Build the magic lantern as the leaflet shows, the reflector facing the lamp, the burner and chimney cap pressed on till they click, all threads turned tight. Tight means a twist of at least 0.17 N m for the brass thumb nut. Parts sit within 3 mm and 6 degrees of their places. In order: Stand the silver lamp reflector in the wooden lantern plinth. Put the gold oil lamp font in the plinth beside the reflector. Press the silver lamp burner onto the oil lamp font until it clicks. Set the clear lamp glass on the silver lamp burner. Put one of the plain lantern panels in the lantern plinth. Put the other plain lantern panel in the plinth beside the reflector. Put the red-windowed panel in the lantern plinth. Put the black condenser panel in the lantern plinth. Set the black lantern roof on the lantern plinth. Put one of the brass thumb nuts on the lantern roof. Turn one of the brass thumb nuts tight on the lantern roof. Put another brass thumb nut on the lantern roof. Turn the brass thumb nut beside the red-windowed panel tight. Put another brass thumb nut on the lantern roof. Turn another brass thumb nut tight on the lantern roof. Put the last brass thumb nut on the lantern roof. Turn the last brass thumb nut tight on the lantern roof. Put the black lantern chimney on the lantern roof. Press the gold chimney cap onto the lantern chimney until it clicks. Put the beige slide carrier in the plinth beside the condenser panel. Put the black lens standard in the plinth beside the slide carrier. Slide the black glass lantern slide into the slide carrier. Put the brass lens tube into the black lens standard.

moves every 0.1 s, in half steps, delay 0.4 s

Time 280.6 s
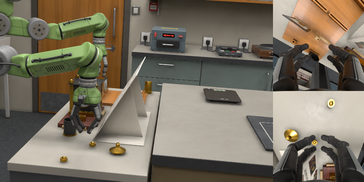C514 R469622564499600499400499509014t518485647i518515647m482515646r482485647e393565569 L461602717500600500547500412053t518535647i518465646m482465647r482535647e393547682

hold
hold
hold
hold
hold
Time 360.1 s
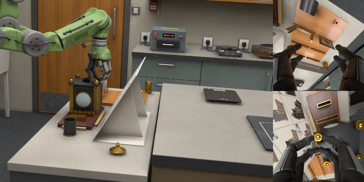C514 R470595648500600500417500556018t517483647i518516646m482506642r482495642e408553605 L466595729519598506470500596093t518554647i518446646m482446647r482554647e395565686

R494498477499612501500i498478490e501502493
R490500479500612500500i498478490e496496490
R486500480500612500500t500515494i498477490
R483498483500612500500i498477490
R482500487500612503500i498477490
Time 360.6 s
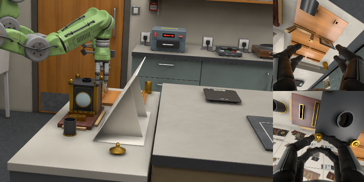C514 R472595643500600500509500600018t518484646i518517647m482506642r482495642e409557603 L466595729519598506471500596093t518554647i518446646m482446647r482554647e394564686

R482498490501608501500i498477490
R483498494500590500500i498477490
R484498499500566500500i498477490
R490498499501536501500i498478490
Ri498478490
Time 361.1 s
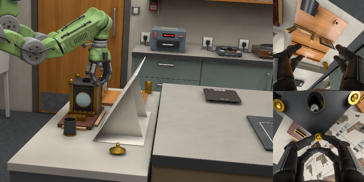C514 R469595639500600500591500541017t518484647i518517647m482506642r482495642e407560601 L466595729519598506470500596093t518554647i518446646m482446647r482554647e394564686

Ri498478490
Ri498478490
Rt501512495i499483493m500493497r500507497
Rt500504499i500494498m500498499r500502499
Rt500499500i500501500m500501500r500499500
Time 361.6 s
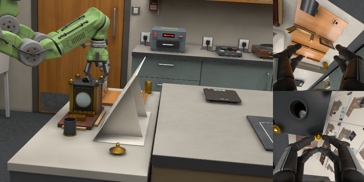C514 R467595638500600500600500510017t518484647i518517646m482506642r482495642e406561600 L466595729519598506470500596093t518554647i518446646m482446647r482554647e394564686

R497498500500496500500t500499500i500501500m500501500r500499500e500490500 Le501502501
R497498500500490500500t500499500i500501500m500502500r500498500
R500498500500472500500t500498500i500502500m500502500r500498500
R504498501500450500500t500495499i500505499m500507501r500492501
R510492501500424500500i500505500m500510503r500489503
R511492506500402500500i500503500m500511503r500489503
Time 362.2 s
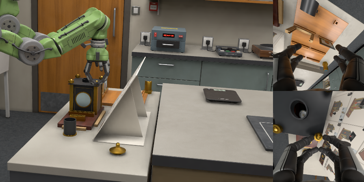C514 R467595639500600500599500513022t518481647i518519647m482508642r482493643e406559600 L466595729519598506470500596093t518554647i518446646m482446647r482554647e395564686

R508494509500392500500m500508502r500492502
R508496511500390500500i500499500m500505502r500495502
R506498514501392499500m500503501r500497501
R500498514501392499500m500502501r500498501
R497498514500390500500
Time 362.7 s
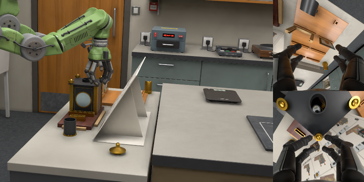C514 R470594640500600500562500578032t518476646i518524647m482520645r482480645e408555601 L466595729519598506470500596093t518554647i518446646m482446647r482554647e395564686

R494498514500392500500r500499500
R490498513501392499500
R487498510501392499500
R486498508500390500500
R483498508500390500500
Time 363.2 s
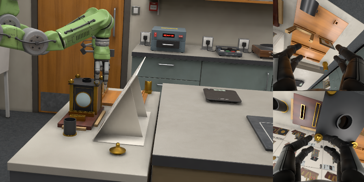C514 R471594645500600500464500593031t518476646i518523647m482523647r482477647e409550603 L466595729519598506470500596093t518554647i518446646m482446647r482554647e394564686

R482498504500392500500
R480498500500392500500
R482498496500392500500
R482500493500390500500
R482500490500390500500
